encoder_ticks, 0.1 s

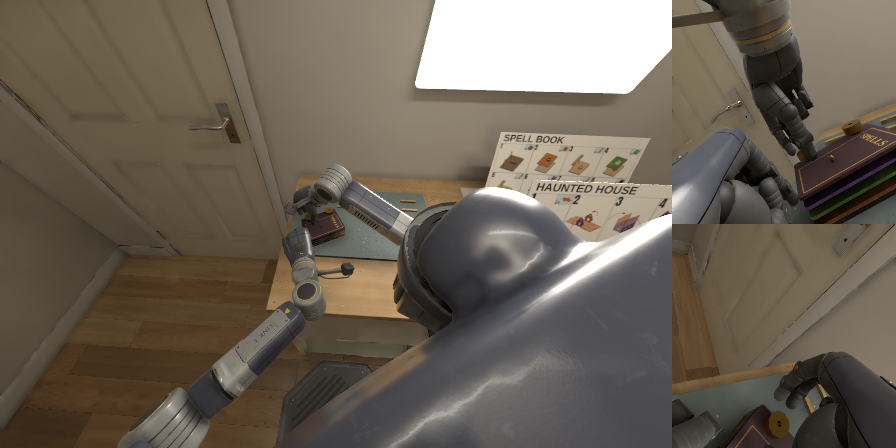R joints 72 43 -78 104 31 -74 21, 501 -293 75, 0 0 -100, 100 -4 0, 43, tips 15 18 124, 24 76 125, 6 76 125, -10 40 66, -21 39 60. L joints -19 33 -70 74 -46 -57 94, 447 -241 54, 54 -37 -76, -73 24 -63, 0, tips 21 -44 80, 18 -46 124, 6 -43 74, -10 -40 66, -22 -39 60. Torso joints 573. Base. Head -41 52. Camera 90 -52 628, 46 -41 -79, -66 -75 0
2862,2540,1165,3235,2405,1206,2289,43,15,18,124,24,76,125,6,76,125,-10,40,66,-21,39,60,1833,2424,1247,2888,1527,1396,3114,0,21,-44,80,18,-46,124,6,-43,74,-10,-40,66,-22,-39,60,573,0,0,2048,1578,2636

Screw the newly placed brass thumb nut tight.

2879,2587,1177,3199,2572,1245,2098,43,15,17,124,24,75,125,6,76,125,-10,40,66,-21,39,60,1832,2424,1247,2888,1527,1395,3115,0,21,-44,80,17,-48,125,6,-43,74,-10,-40,66,-22,-39,61,573,0,0,2048,1579,2636
